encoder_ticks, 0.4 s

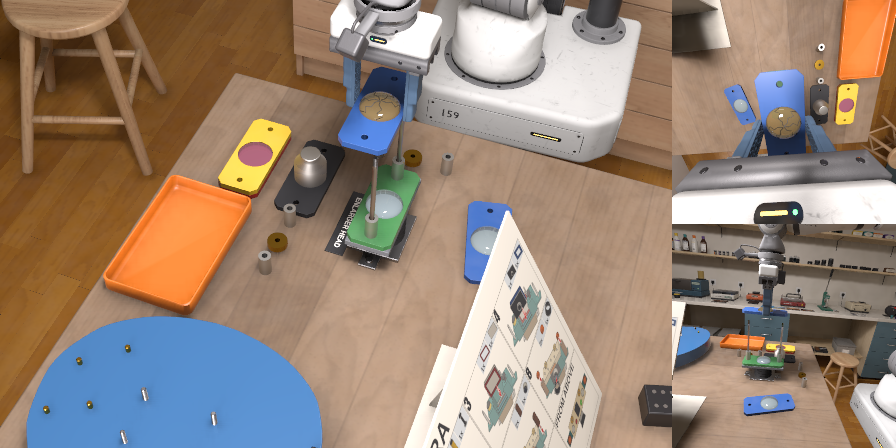R joints 8 12 90 0 79 -6, 507 -66 229, 1 1 -100, -4 -100 -1, 57. Torso joints 400. Camera 1325 142 1011, -61 -19 -76, -32 95 2
2139,2187,3072,2052,2948,1983,57,400

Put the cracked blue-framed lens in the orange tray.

2228,2251,3013,2049,2944,1895,47,400
